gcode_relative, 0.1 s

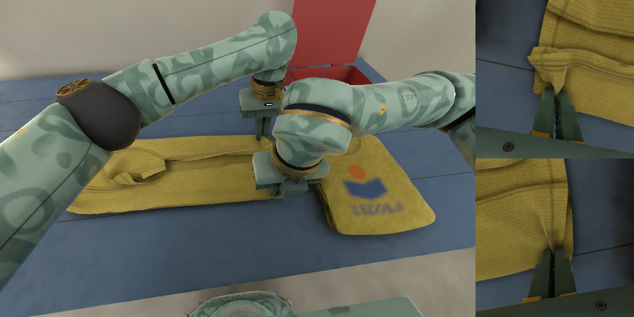R 389 -108 16, 8 0 -100, 0 -100 0, 3. L 550 -109 16, -7 0 -100, 0 100 0, 5. Base. Head -7 54. Camera 239 -9 353, 58 -7 -81, -12 -99 0

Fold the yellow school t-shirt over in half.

T1 G91 G1 X0.0 Y0.0 Z0.0 A0.0 B0.0 C0.0 S4.6
T2 G91 G1 X0.0 Y0.0 Z0.0 A0.0 B0.0 C0.0 S6.1
